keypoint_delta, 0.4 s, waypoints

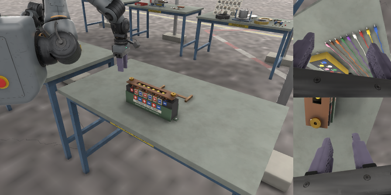R -120 431 1003, 0 100 0, -32 0 -95, 36. L -640 392 1354, -8 93 35, -98 0 -22, 94. Base. Camera 660, 0 52 85, 100 -1 0

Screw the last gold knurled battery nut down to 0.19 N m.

done
